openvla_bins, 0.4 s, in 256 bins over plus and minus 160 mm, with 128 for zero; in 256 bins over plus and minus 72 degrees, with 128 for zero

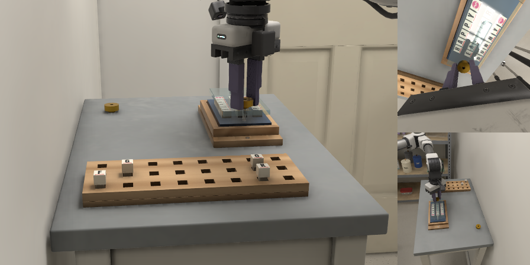R 74 -53 979, 0 95 31, 72 -21 66, 27. Base. Camera 1168, 0 -95 -30

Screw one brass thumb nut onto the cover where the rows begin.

128 128 128 127 142 132 96 128 128 128
